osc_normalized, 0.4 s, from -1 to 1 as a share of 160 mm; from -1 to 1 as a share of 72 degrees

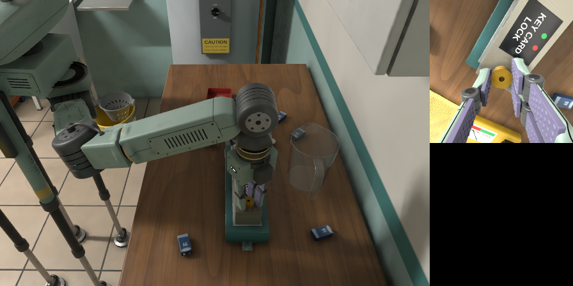R 749 -293 120, 0 0 -100, 79 61 0, 24. Base. Camera 730 -742 702, -9 73 -68, 99 10 -2

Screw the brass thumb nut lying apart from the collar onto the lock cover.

[0.000, 0.000, 0.000, 0.002, -0.001, -0.659, 0.67, 0.000, 0.000, 0.000]
